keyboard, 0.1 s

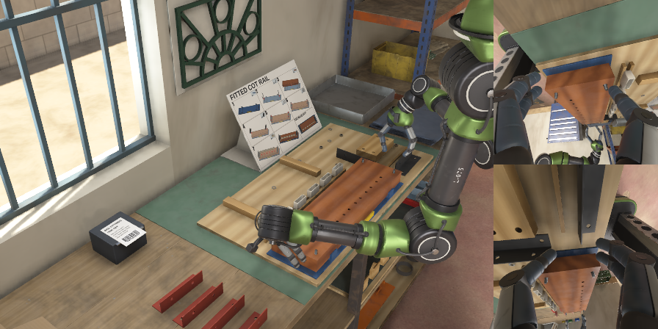R 502 941 1555, -9 95 -30, 83 -10 -55, 59, tips 0 -38 145, 12 38 146, -12 38 146. L 84 928 1046, 33 88 34, -56 -11 82, 102, tips 0 60 145, 12 -59 147, -12 -59 147. Base. Camera 1033, -1 54 84, 100 2 0

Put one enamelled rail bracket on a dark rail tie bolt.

R> d10 f2 w8 i2 l3 x21 thumb 0 3 0 index 0 -3 0 middle 0 -3 0 L> a3 r2 s2 i2 e7 j3 x20 thumb 0 -4 0 index 0 3 0 middle 0 3 0
